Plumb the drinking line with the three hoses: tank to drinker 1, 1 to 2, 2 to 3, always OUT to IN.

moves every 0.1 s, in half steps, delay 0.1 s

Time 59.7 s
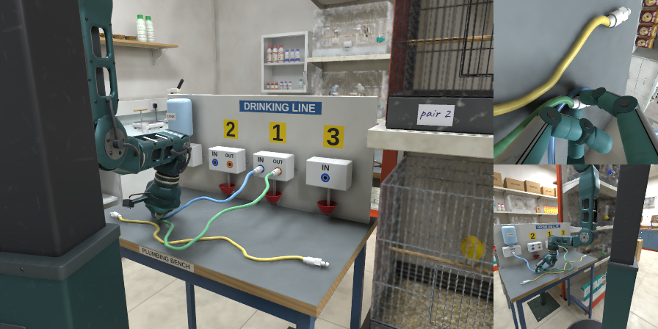C514 R436594478468571563502434575022t500530607i513507651m488507651e434528393

R500500500500500500500
R499500498
hold
hold
hold
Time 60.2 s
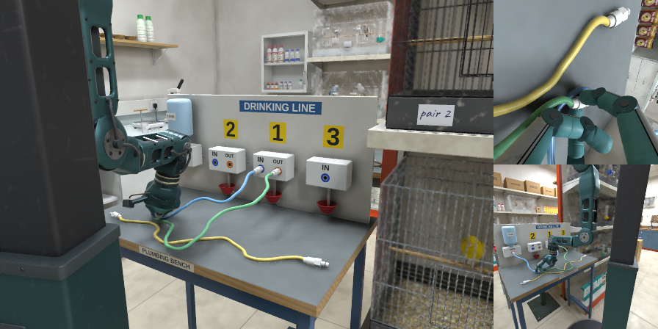C514 R436594478468571563503434575022t500530607i512507651m488507651e434528393

R509480501499504498500
R521460505501510497500
R533448515502518495500
R538446522501526491500
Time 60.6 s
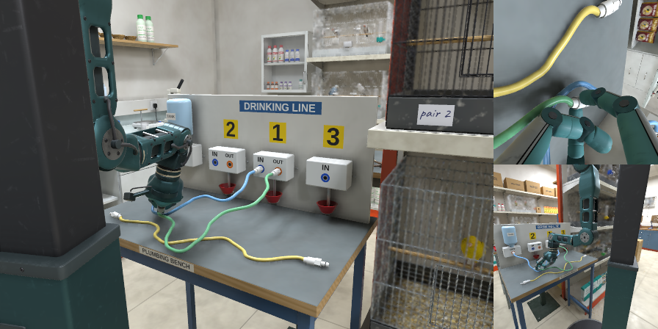C514 R439588478472571565506434575022t500530607i512507651m488507651e434528392

R538454528500530489500
R535468530500530489500
R529474528500532489500
R524474523500532489500
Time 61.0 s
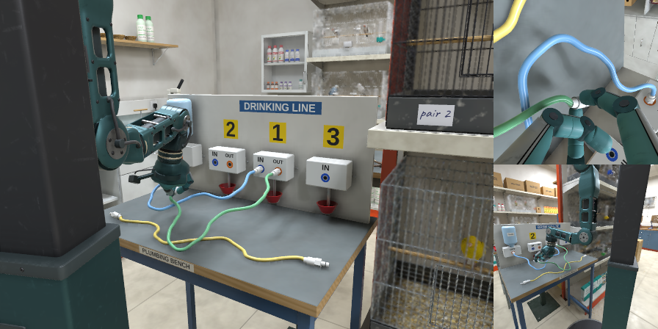C514 R448579484493572569517433572022t500530607i512507651m488507651e434528394

R522474520500530489500
R521476518498530490500
R525474523498532490500
R531474533497532491500
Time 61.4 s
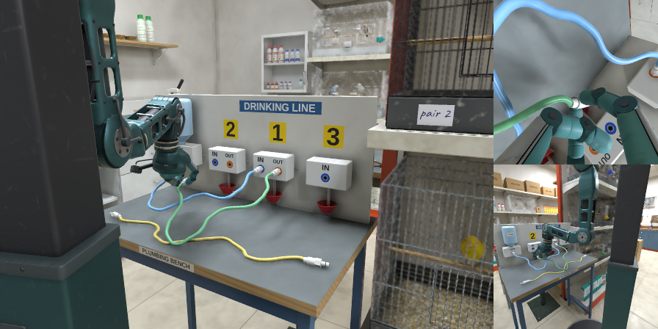C514 R453574488515572567528432567022t500530607i512507651m488507651e435528397

R541476547497530491500
R545478558497528491500
R538486552495522493500
R525494538497512497500
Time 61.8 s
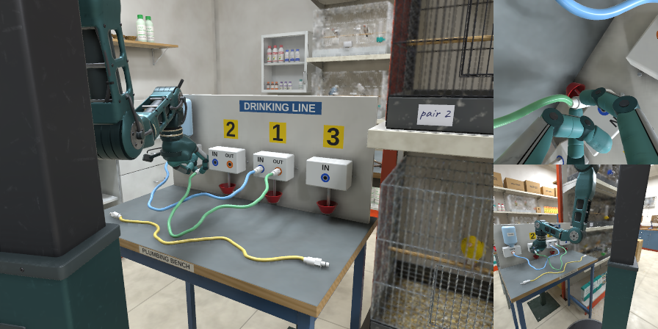C514 R462569499534572560538431562022t500530607i512507651m488507651e438528409

R513498519499506498500
hold
hold
hold
